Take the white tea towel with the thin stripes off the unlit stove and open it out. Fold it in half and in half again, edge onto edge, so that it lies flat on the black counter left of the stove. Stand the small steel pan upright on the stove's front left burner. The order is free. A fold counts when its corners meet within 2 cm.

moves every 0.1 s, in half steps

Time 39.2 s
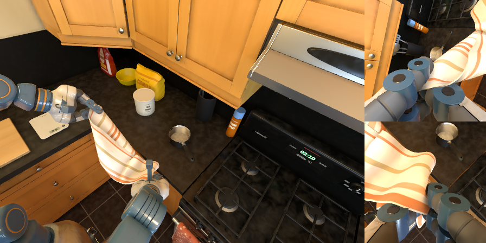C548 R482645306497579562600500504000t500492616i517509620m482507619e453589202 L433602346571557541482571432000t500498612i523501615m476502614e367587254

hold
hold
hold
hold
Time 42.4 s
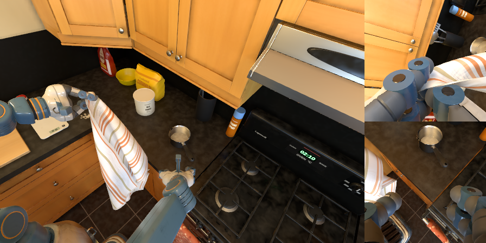C548 R504663325501575567600500499060t500458616i515541617m485541618e465593226 L427597355567521571513591461000t500498612i523501614m476502614e357589247

R517538552504502498500 L484488514516488488500e415500539
R516534545 L485490511515490489500e384504573
R514530540502502499500 L487496510512490492500e389510589
R513530538502502499500 L492500510512490492500e414514590
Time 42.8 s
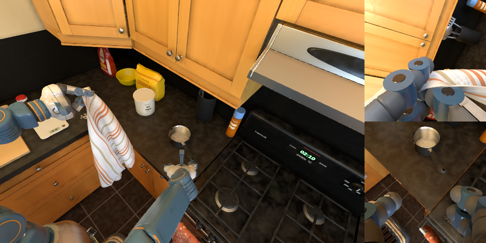C548 R507670335502574568600500497060t500458616i515541617m485541618e470598236 L424596358562509578522593471000t500498612i523501614m476502614e336590261

R515530537503502501500 L498498510512492492500t500489490e446512569
R517530536 L499494507514492491500
R523538549502502499500 L491494509517488490500
R528550566504502498500 L484492512522484485500
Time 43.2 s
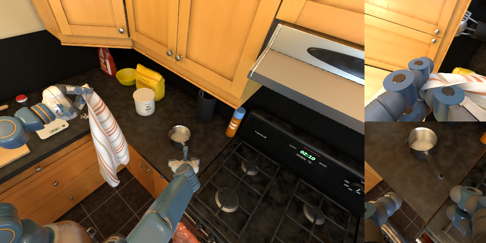C548 R512679345503573569600500496060t500458616i515541617m485541618e475604246 L422596360556495583531594485000t500497612i523501614m476502614e328592273

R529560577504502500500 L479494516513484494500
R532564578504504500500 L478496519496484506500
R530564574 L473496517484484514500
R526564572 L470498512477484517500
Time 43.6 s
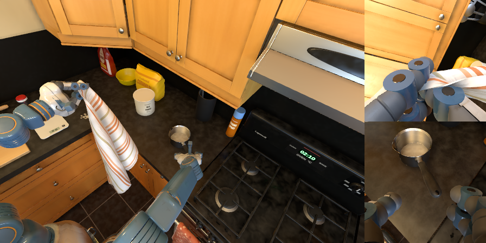C548 R518691360504571570600500494060t500458616i515541617m485541618e480620261 L418595364547499588529595486000t500497612i523501614m476502614e329591272

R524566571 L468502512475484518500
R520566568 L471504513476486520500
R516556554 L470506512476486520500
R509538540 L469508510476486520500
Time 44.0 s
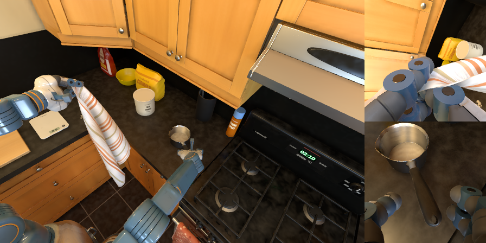C548 R522706376504571570600500494060t500458616i515541617m485541618e481639275 L410596367533524591517594470000t500497612i524501614m476503613e332590268

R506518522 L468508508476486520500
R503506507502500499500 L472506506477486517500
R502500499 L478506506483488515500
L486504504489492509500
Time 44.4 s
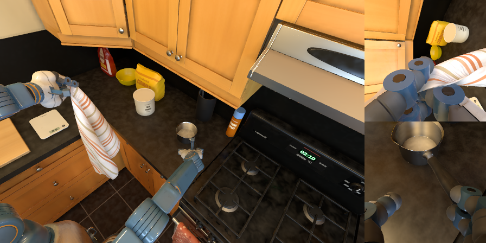C548 R523708378504571570600500494060t500458616i515541617m485541618e481645277 L405598369521541589509590457000t500497612i524501614m476503613e333590273

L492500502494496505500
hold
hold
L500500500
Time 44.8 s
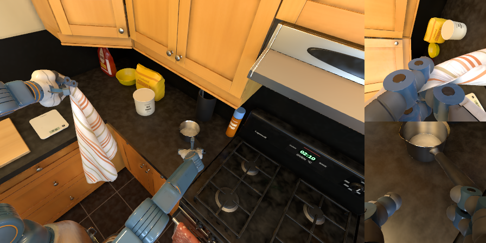C548 R523708378504571571600500494060t500458616i515541617m485541618e481645277 L404598369519543588508589455000t500497612i524501614m476503613e334589274

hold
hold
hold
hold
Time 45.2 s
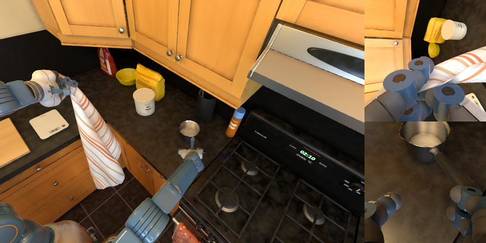C548 R523708378504571571600500494060t500458616i515541617m485541618e481645277 L404598369519543588508589455000t500497612i524501614m476503613e334589274

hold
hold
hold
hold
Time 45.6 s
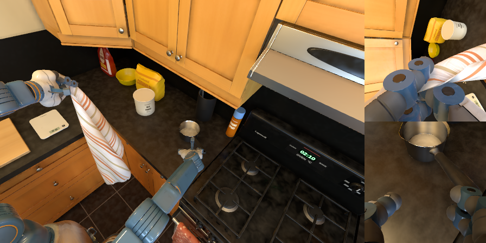C548 R523708378504571571600500494060t500458616i515541617m485541618e481645277 L404598369519542588508589455000t500497612i524501614m476503613e334589274

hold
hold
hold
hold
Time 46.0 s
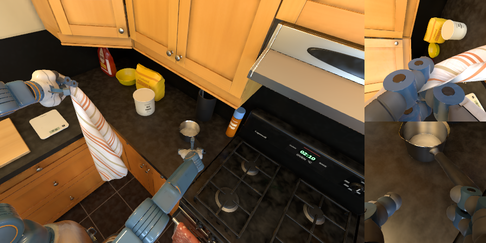C548 R523708378504571571600500494060t500458616i515541617m485541618e481645277 L404598369519542588508589455000t500497612i524501614m476503613e334589274

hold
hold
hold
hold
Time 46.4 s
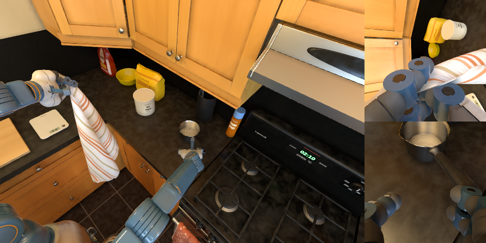C548 R523708378504571571600500494060t500458616i515541617m485541618e481645277 L404598369519542588508589455000t500497612i524501614m476503613e334589274

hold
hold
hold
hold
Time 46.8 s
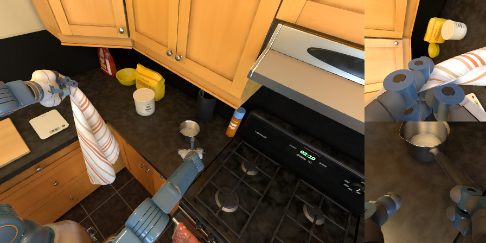C548 R523708378504571571600500494060t500458616i515541617m485541618e481645277 L404598369519542588508589455000t500497612i524501614m476503613e334589274

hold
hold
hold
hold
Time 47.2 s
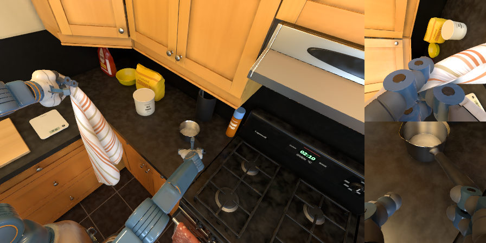C548 R523708378504571571600500494060t500458616i515541617m485541618e481645277 L404598369519542588508589455000t500497612i524501614m476503613e334589274

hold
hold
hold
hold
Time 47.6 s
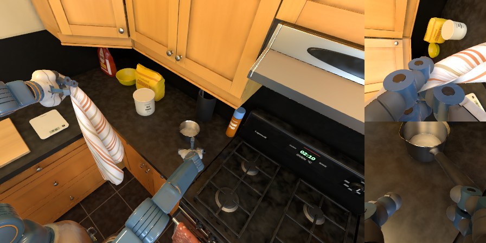C548 R523708378504571571600500494060t500458616i515541617m485541618e481645277 L404598369519542588508589455000t500497612i524501614m476503613e334589274

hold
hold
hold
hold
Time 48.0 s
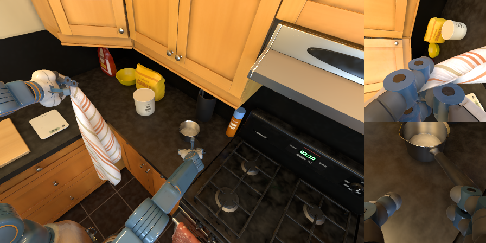C548 R523708378504571571600500494060t500458616i515541617m485541618e481645277 L404598369519542588508589455000t500497612i524501614m476503613e334589274

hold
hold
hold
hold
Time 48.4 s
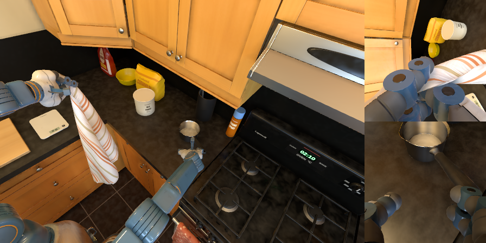C548 R523708378504571571600500494060t500458616i515541617m485541618e481645277 L404598369519542588508589455000t500497612i524501614m476503613e334589274

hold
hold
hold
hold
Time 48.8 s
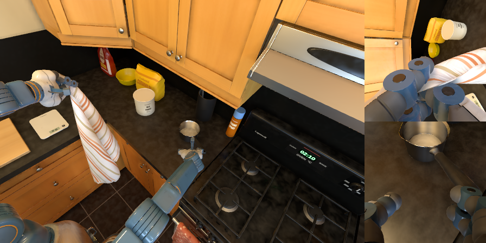C548 R523708378504571571600500494060t500458616i515541617m485541618e481645277 L404598369519542588508589455000t500497612i524501614m476503613e334589274

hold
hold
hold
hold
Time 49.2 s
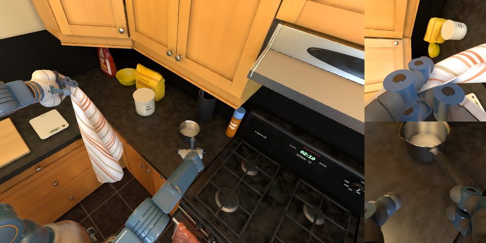C548 R523708378504571571600500494060t500458616i515541617m485541618e481645277 L404598369519542588508589455000t500497612i524501614m476503613e334589274

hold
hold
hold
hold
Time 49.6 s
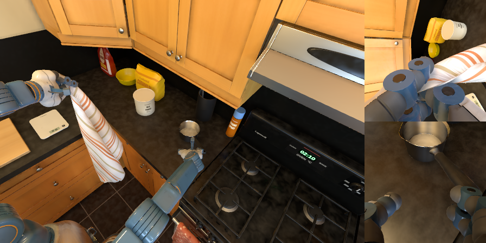C548 R523708378504571571600500494060t500458616i515541617m485541618e481645277 L404598369519542588508589455000t500497612i524501614m476503613e334589274

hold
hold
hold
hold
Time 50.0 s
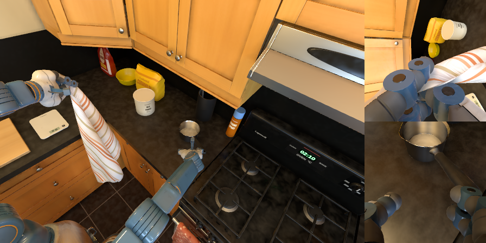C548 R523708378504571571600500494060t500458616i515541617m485541618e481645277 L404598369519542588508589455000t500497612i524501614m476503613e334589274

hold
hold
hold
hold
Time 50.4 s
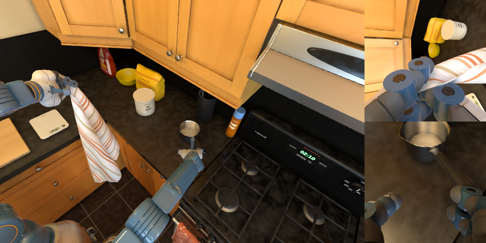C548 R523708378504571571600500494060t500458616i515541617m485541618e481645277 L404598369519542588508589455000t500497612i524501614m476503613e334589274

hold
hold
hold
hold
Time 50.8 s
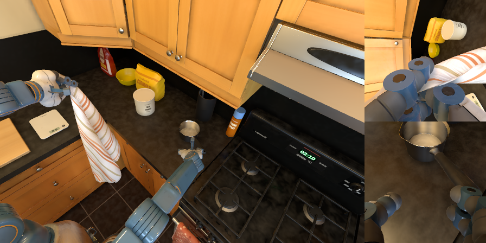C548 R523708378504571571600500494060t500458616i515541617m485541618e481645277 L404598369519542588508589455000t500497612i524501614m476503613e334589274

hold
R502500499501498493500t500505500i500495500m500495500
R504502498500494485500t500505499i500496499m500496499
R506504495501492478500t500502500i500498500m500498500
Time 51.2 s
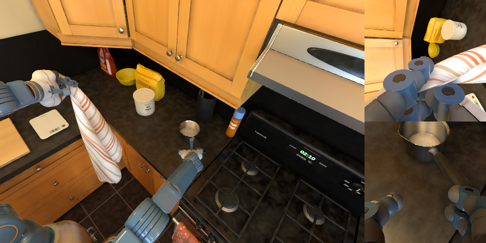C548 R524708377507570571600492497053t500462616i515538617m485538617e481644277 L404598369519542588508589455000t500497612i524501614m476503613e334589274

R509504496502488471500t500503500i500498500m500497500
R511506495500488467500t500509498i500493499m500492498
R511506495499488465500t500502500i500499500m500498500
R509506496501486464500t500499500i500499500
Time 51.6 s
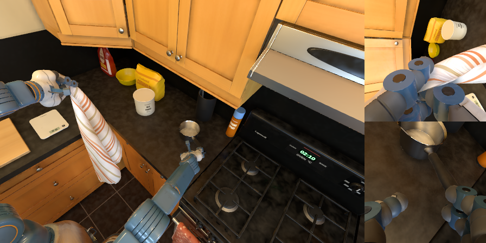C548 R526710377518567572594467507046t500466615i515535617m485534617e482642276 L404598369519542588508589455000t500497612i524501614m476503613e334589274

R511506495502486466500i500501501
R513504494500486467500
R513504494500488467500
R509506496502488466500
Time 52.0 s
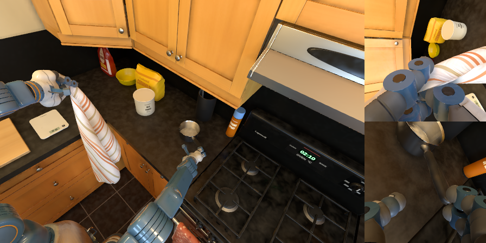C548 R528711376526561575583447515049t500464615i515536618m485535617e484641274 L404598369519542588508589455000t500497612i524501614m476503613e334589274

R510508493501486464500
R513506494499486465500
R511506495500486467500
R509506496502486466500
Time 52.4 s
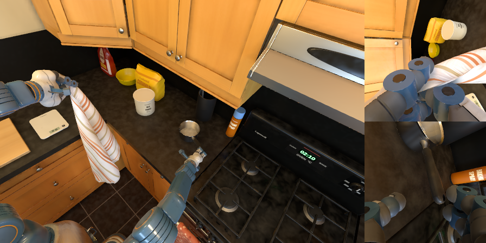C548 R531713374534552579561425523049t500463615i515535618m485535617e487643271 L404598369519542588508589455000t500497612i524501614m476503613e334589274

R511506495502488466500
R512506497500488467500
R510506498500486467500
R509506500502486466500
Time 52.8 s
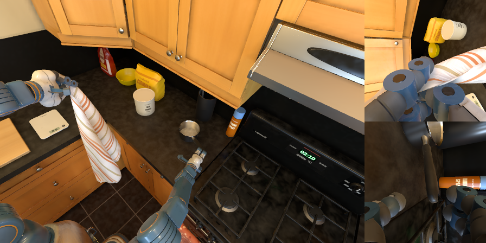C548 R533714374538542583537411528049t500463615i515535618m485535617e490647269 L404598369519542588508589455000t500497612i524501614m476503613e334589274

R512506501502488466500
R514506507501490473500
R516508517500494485500
R521508530501496493500
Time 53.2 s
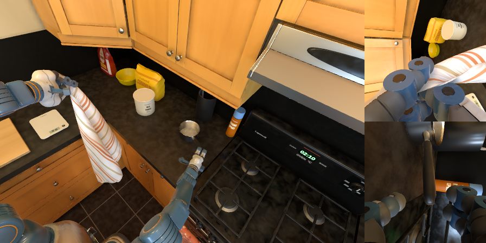C548 R537716377539535586520406529049t500463615i515535618m485535617e491653270 L404598369519542588508589455000t500497612i524501614m476503613e334589274

R521508541501498497500
R521506541
R517504536
R509504520
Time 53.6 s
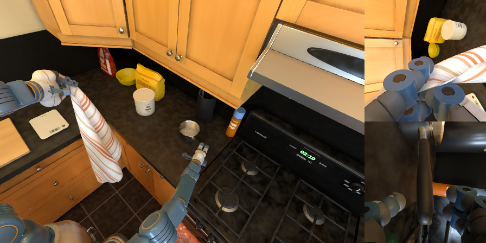C548 R541718385538534586519406529049t500463615i515535618m485535617e489667275 L404598369519542588508589455000t500497612i524501614m476503613e334589274

hold
hold
hold
hold
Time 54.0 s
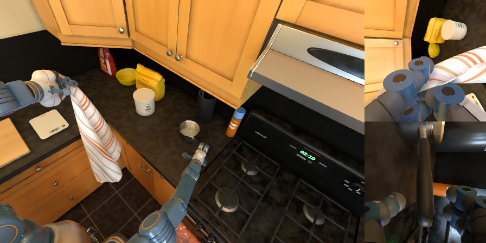C548 R541718385539534586519406529049t500463615i515535618m485535617e488669275 L404598369519542588508589455000t500497612i524501614m476503613e334589274

Rt500502501i500497500m500497500
Rt500504501i500494500m500495500
Rt500504500m500495500
Rt500505500i500494500m500495500
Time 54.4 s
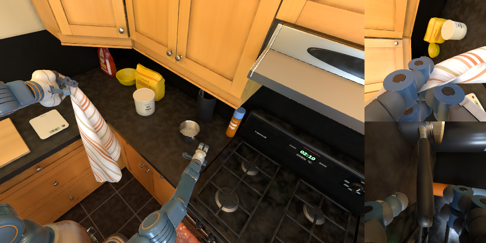C548 R541718385539534586519406529042t500467616i515531618m485531618e488669275 L404598369519542588508589455000t500497612i524501614m476503613e334589274

Rt500506500i500494500m500495500
Ri500494500m500495500
Rt500505500i500494500m500495500
Rt500506500i500494500m500495500
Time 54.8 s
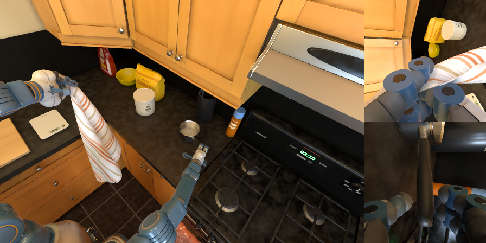C548 R541718385538534586519406529030t500473616i515525618m485526618e488669275 L404598369519542588508589455000t500497612i524501614m476503613e334589274

Rt500506500i500494500m500494500
Rt500506500i500494500m500494500
Rt500506500i500493500m500494500
Rt500506499i500493499m500498499
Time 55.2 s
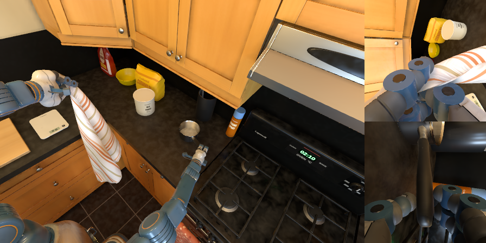C548 R541718385539534586519406529019t500479617i515518618m485521618e488669275 L404598369519542588508589455000t500497612i524501614m476503613e334589274

Rt500501499i500493500m500500499
Ri500492502
Rt500503499i500495501m500496499
Rt500507497i500496495m500494498
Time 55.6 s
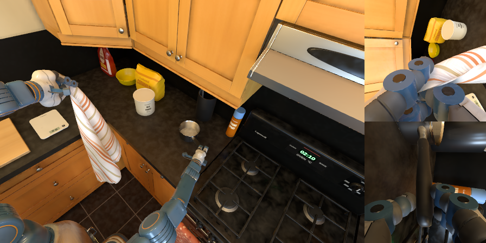C548 R541717385538534586519406529017t500478616i515515621m485521618e488669275 L404598369519542588508589455000t500497612i524501614m476503613e334589274

Rt500509496i500494492m500493497
Rt500508497i499495494m500495498
Rt500507497
Rt500507497m500494498
R496498500t500508496i498495497m500493497
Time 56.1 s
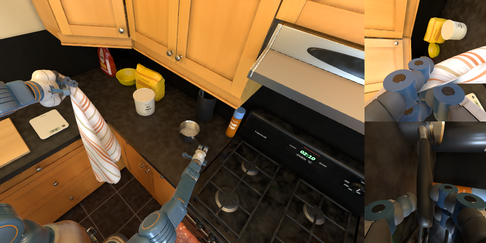C548 R541718385539534586519406529015t500480616i516514617m485521618e488669275 L404598369519542588508589455000t500497612i524501614m476503613e334589274

R477498493500504500500t500509496i498494497
R458498484500508500500
R448498473500512500500m501493497
R444498469500514500500
